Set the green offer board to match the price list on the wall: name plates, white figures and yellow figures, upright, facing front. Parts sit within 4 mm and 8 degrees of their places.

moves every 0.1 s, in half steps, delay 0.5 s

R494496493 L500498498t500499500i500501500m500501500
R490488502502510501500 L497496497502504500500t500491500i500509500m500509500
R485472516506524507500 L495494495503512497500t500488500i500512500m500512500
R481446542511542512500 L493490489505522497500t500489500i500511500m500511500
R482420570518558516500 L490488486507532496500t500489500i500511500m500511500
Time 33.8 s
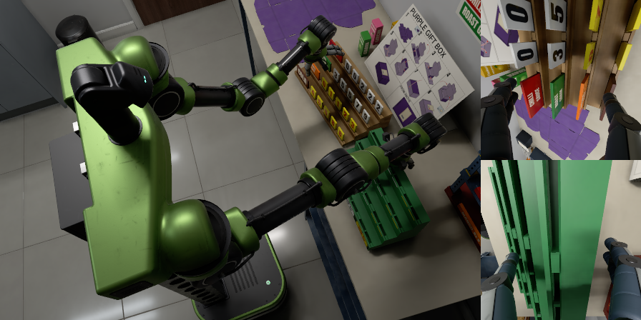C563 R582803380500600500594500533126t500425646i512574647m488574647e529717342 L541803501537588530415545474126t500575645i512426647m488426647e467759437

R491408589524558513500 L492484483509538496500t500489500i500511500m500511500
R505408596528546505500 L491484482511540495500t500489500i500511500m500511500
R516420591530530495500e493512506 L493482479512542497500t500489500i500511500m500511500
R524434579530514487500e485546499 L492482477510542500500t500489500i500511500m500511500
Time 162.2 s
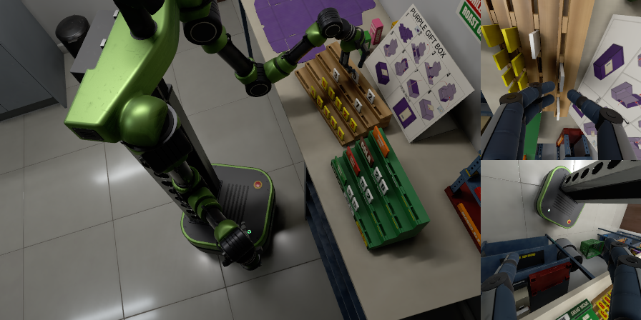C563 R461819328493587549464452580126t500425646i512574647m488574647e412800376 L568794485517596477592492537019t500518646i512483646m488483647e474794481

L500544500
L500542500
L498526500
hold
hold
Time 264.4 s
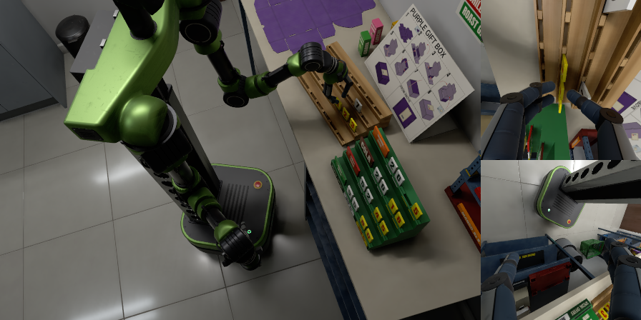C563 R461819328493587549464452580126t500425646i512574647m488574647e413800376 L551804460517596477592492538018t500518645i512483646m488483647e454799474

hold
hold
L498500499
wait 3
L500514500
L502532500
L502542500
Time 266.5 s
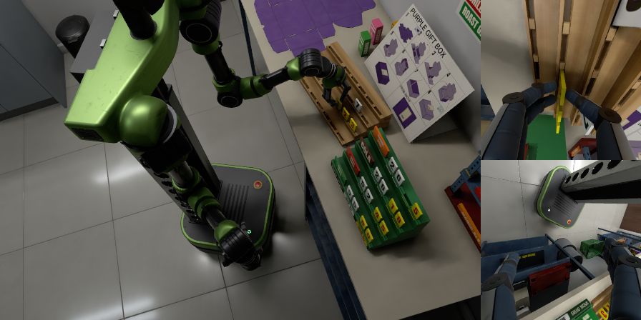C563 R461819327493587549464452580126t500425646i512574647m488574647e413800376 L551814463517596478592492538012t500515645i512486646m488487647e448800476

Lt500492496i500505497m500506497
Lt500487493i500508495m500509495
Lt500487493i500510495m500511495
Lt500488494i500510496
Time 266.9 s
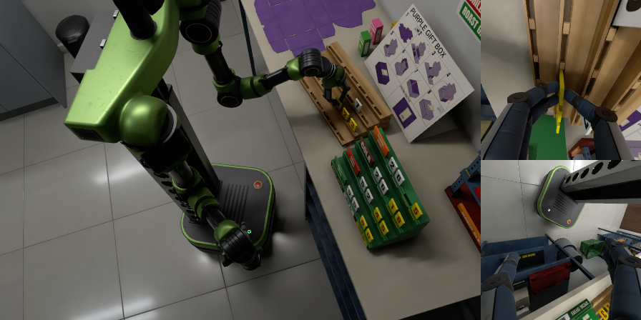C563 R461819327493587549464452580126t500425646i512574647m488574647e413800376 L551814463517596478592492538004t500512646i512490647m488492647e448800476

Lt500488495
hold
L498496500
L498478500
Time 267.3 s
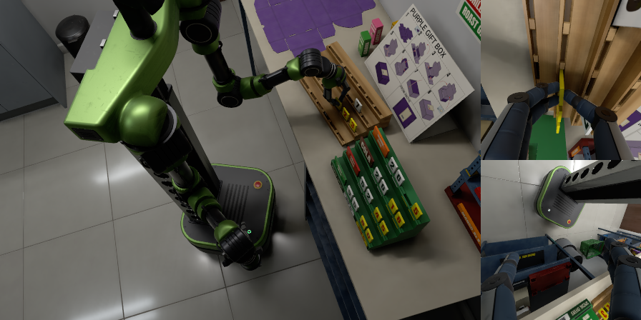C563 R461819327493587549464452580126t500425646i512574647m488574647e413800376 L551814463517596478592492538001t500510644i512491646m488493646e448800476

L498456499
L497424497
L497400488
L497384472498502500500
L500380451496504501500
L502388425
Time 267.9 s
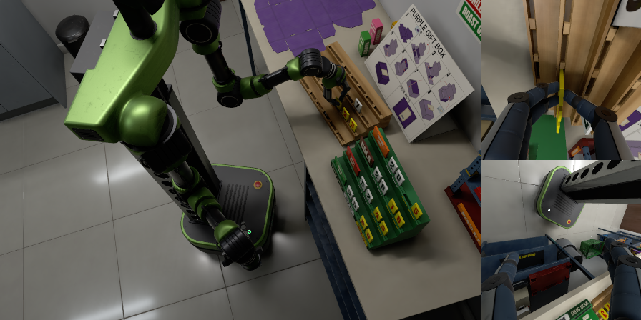C563 R461819327493587549464452580126t500425646i512574647m488574647e413800376 L551813463517596478592492538001t500510644i512491646m488493646e448800476

L506402406497506503500
L508418389497506503500
L509432378495506503500
L510446372494506501500
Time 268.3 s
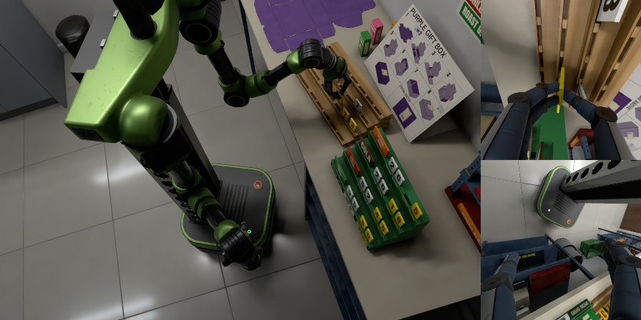C563 R461819327493587549464452580126t500425646i512574647m488574647e413800376 L551799461518596477592492538001t500510644i512491646m488493646e456799474

L511456368494506501500
L513466367494506501500
L516470364494506501500
L520474365494506501500
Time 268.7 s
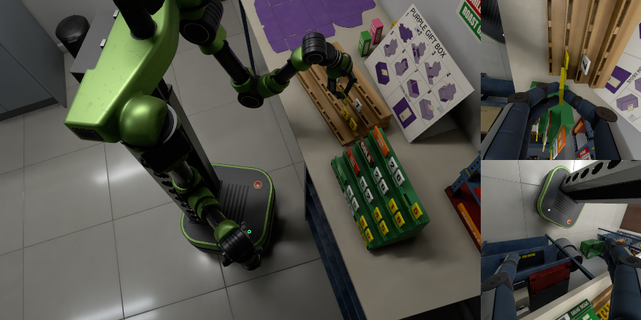C563 R461819327493587549464452580126t500425646i512574647m488574647e413800376 L551782447516596475593494535001t500510644i512491646m488493646e471795468

L522476365494508501500
L529480367494508501500
L535482368494506501500
L542486370494506501500
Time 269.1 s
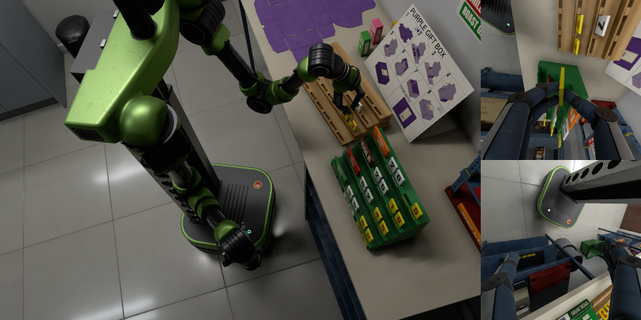C563 R461819327493587549464452580126t500425646i512574647m488574647e412800376 L553774425514595472595496532001t500510644i512491646m488493646e481789457

L551490374494506501500
L561496380496506501500
L573500385496506501500
L582506391496504501500
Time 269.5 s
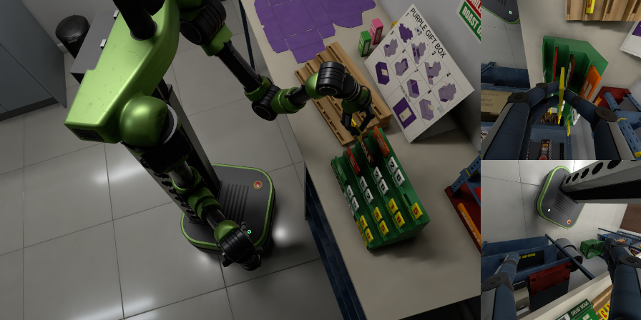C563 R461819327493587549464452580126t500425646i512574647m488574647e412800376 L557770401511594469596498528001t500510644i512491646m488493646e486783445

L588510398494504499500
L584514407
L577516419496502499500
L561520440
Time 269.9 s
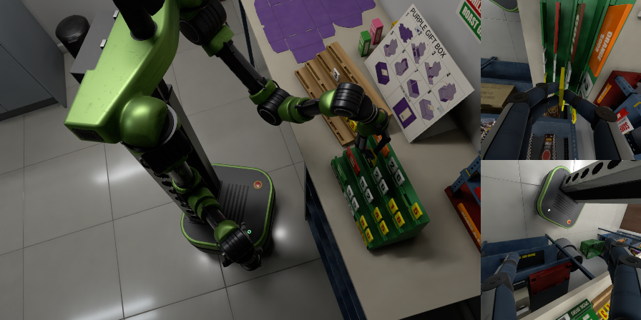C563 R461819327493587549464452580126t500425646i512574647m488574647e412800376 L565768379509594467597500525001t500510644i512491646m488493646e492773434

L544520460
L524514480
hold
L502500501
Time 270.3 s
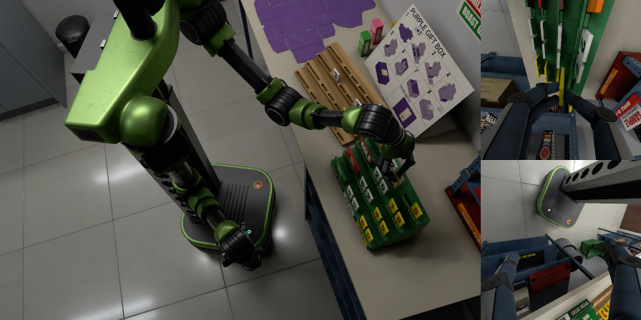C563 R461819327493587549464452580126t500425646i512574647m488574647e412800377 L577770363507593465597501523001t500510644i512491646m488493646e500759426

hold
hold
hold
hold
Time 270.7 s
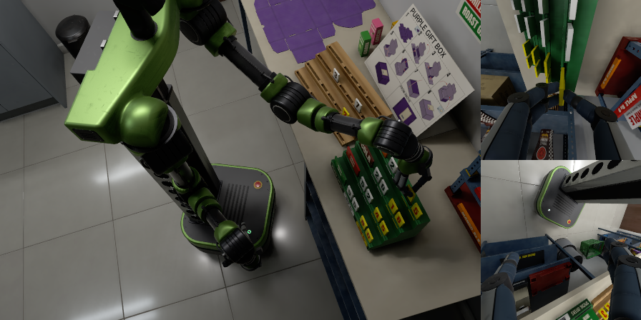C563 R461819327493587549464452580126t500425646i512574647m488574647e412800377 L587773351506593464598502522001t500510644i512491646m488493646e504749421

L499498504
L499498506
hold
hold
hold
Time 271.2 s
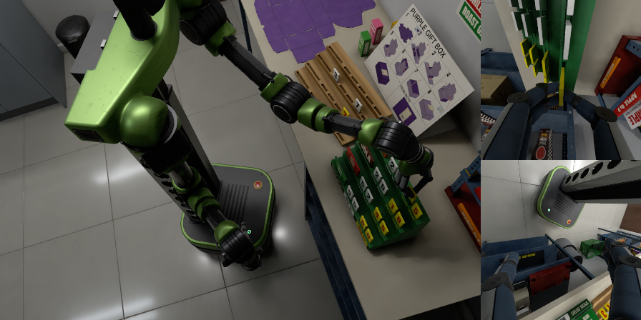C563 R461819327493587549464452580126t500425646i512574647m488574647e412800377 L587774351507593464598501522001t500510644i512491646m488493646e504749421

L498508500501504498500
L496518501503506497500
L495522503503506495500
L494518508
L496512507501502498500
L497510503506500501500
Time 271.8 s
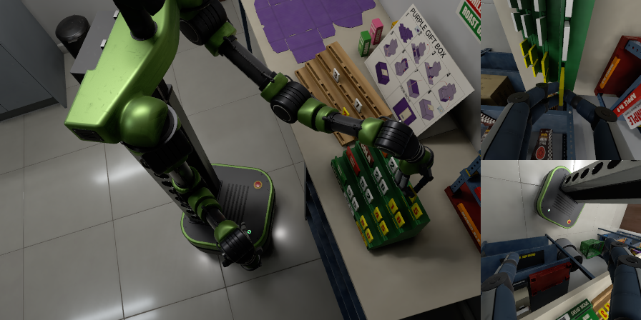C563 R461819327493587549464452580126t500425646i512574647m488574647e412800377 L588774351507593464598501522001t500510644i512491646m488493646e504749421

L499514496511500501500
L500516492515500502500
L499514494513500501500
L499506496508500500500
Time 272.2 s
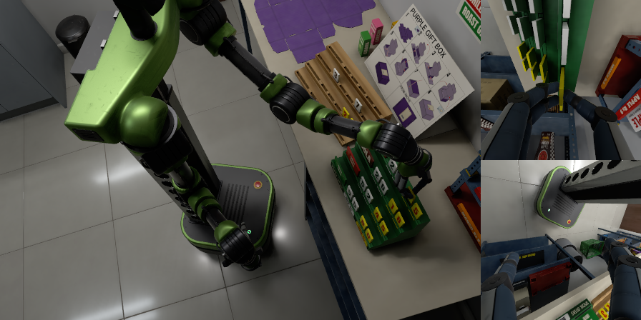C563 R461819327493587549464452580126t500425646i512574647m488574647e412800377 L587777351508593465598499519001t500510644i512491646m488493646e503751422

hold
hold
hold
hold
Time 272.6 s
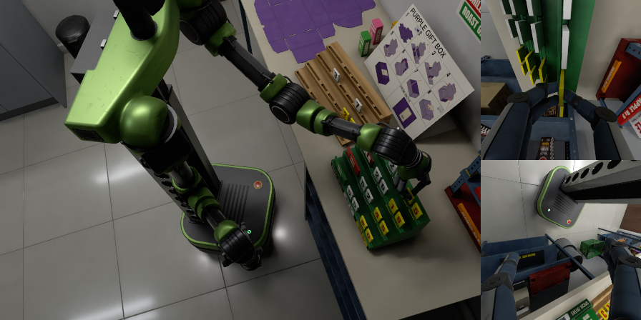C563 R461819327493587549464452580126t500425646i512574647m488574647e412800377 L587780351507595470598499519001t500510644i512491646m488493646e503749420

L497498503t500494498i500505498m500506498
Lt500501500i500501500m500501500
L497494503t500501500i500498500m500499500
L497490503t500502500i500497500m500497500
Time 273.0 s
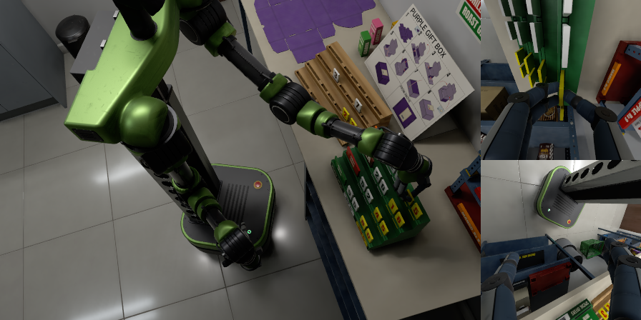C563 R461819327493587549464452580126t500425646i512574647m488574647e412800377 L587781350507596473598498519001t500510644i512491646m488493646e504747419

L497472503t500503500i500496500m500496500
L494454501t500499500i500501500m500500499
L479444497t500508500i500492500m500490500
L457446492t500516500i500484500m500482500
L424454484t500516500i500483500m500482500
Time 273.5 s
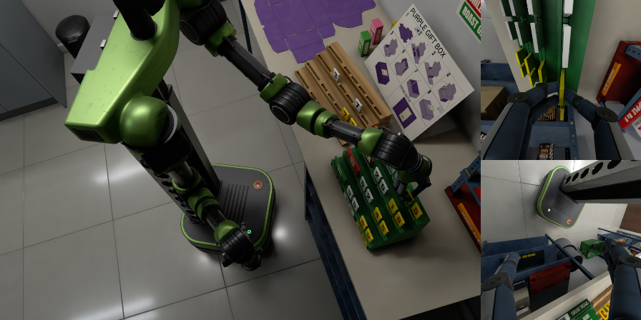C563 R461819327493587549464452580126t500425646i512574647m488574647e412800377 L587781350507596473598498519004t500512645i512490646m488492647e504747419

L397462476t500511500
L384470471
L388476472
L408484477i500499500
